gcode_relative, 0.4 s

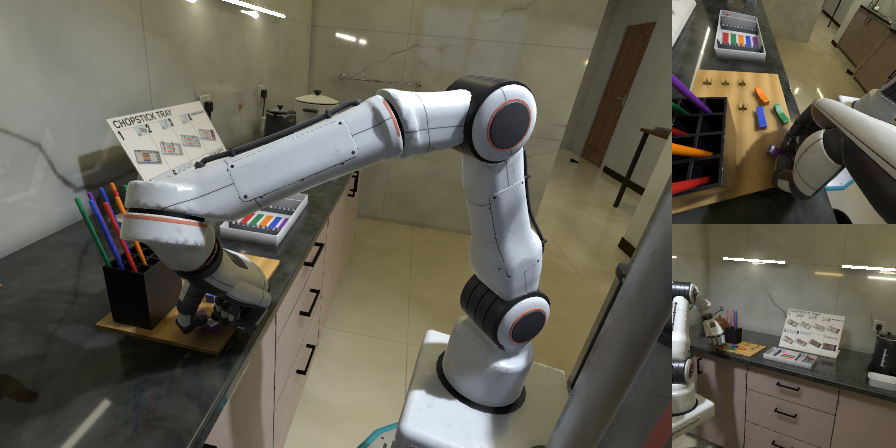R 521 234 865, 32 5 -95, -36 -92 -17, 2, tips 24 47 155, 26 78 157, 9 62 99, -14 57 88, -30 56 80. Base. Camera 162 647 1309, 31 -85 -42, -92 -37 9

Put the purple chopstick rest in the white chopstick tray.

G91 G1 X1.9 Y-6.1 Z23.9 A0.0 B0.0 C0.0 S0.0
M100 (index) 0.0 1.1 0.9
M100 (middle) 0.2 1.1 -3.5
M100 (ring) -0.9 0.7 -2.1
M100 (little) -0.4 0.9 -2.4
